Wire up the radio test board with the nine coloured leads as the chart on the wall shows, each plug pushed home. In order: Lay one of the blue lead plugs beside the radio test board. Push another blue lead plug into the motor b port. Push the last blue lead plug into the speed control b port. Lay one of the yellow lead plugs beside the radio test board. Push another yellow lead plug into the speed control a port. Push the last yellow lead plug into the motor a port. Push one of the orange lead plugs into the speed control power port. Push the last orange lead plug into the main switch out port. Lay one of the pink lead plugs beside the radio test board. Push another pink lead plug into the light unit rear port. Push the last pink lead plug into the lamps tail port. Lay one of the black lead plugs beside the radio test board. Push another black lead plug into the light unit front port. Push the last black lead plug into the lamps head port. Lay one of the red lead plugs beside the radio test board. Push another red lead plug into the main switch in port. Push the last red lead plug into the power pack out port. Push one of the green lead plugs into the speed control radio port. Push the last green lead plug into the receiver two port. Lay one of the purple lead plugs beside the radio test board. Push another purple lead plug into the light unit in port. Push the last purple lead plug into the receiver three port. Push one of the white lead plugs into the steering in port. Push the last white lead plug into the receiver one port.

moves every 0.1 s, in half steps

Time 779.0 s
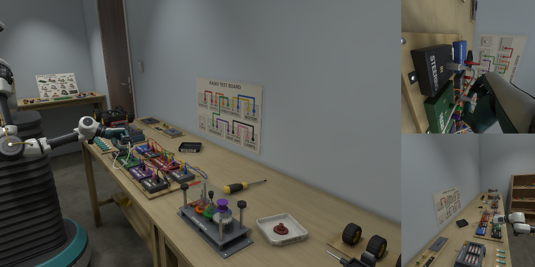C518 R411618547565560454562493578001t518535606i519556607m507546562r490544555l477542551e299599508

hold
hold
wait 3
R499498503
hold
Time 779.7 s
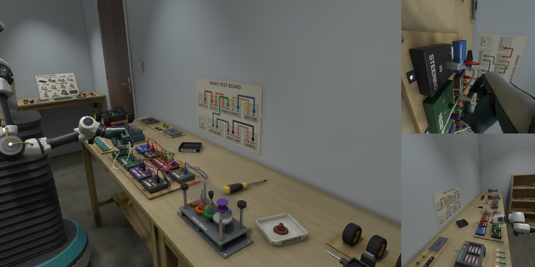C518 R411618547565560454562493578001t518535606i519556607m507546562r490544556l477542551e299599508

R499498503
R499498503
hold
hold
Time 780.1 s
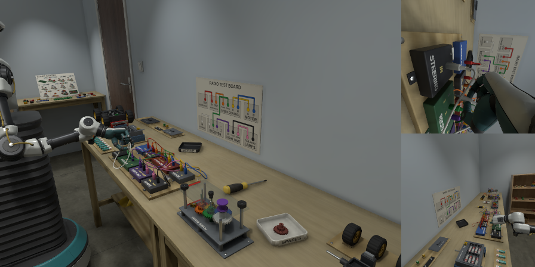C518 R411619548565560454562493578001t518535606i519556607m507546562r490544556l477542551e299599509

R499506498507498510500
R499514494513498518500
R501514493510500515500
R499510498
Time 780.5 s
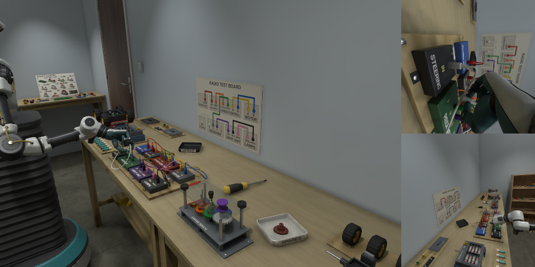C518 R411621547560568458562494578001t518535606i519556607m507546562r490544556l477542551e301596506

R499504503501500502500
hold
hold
R498496501
hold
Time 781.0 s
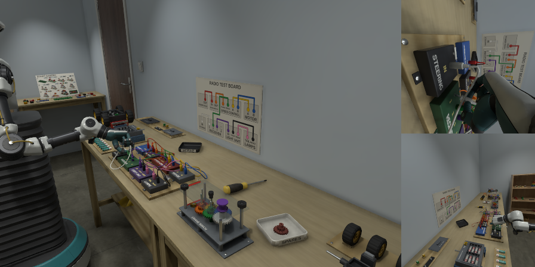C518 R411622547560569458562494578001t518535606i519556607m507546562r490544556l477542551e301597507

R500498500
R503498501
R503498501
R501498502
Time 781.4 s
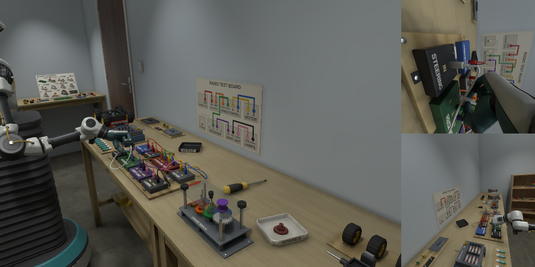C518 R412622547560568458562494578001t518535606i519556607m507546562r490544556l477542551e301597507

hold
hold
R500498500
hold
